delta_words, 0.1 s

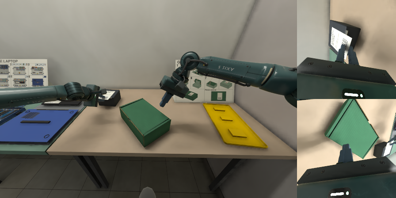R 66 267 379, -43 90 0, -90 -43 0, 0. L -285 325 518, 9 64 76, -8 77 -64, 13. Base. Camera 407, 0 54 84, 100 0 0

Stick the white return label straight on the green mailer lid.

R right 0 L up 1 away 1 tipaway 0 close 13 B500500500
